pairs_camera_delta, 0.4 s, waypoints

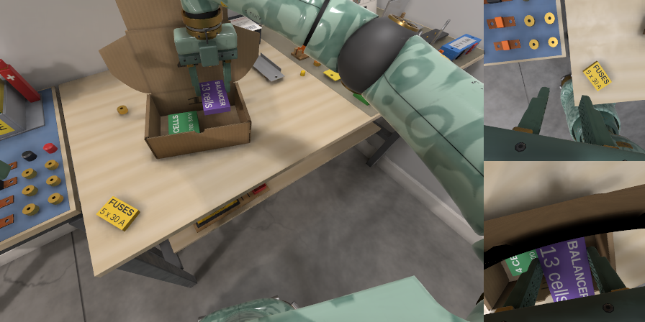R -67 -169 471, 0 57 82, 98 -18 12, 57. L -340 15 261, 0 57 83, 98 -18 12, 39. Base. Camera 408, 0 -57 -82

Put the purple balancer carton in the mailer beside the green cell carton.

R: position x=+0 y=+26 z=+36 grip=-2 | L: position x=+0 y=+0 z=+0 rotation rx=-0.1 ry=-0.1 rz=+0.1 | base forward=+0 left=+0 turn_left=+0.0
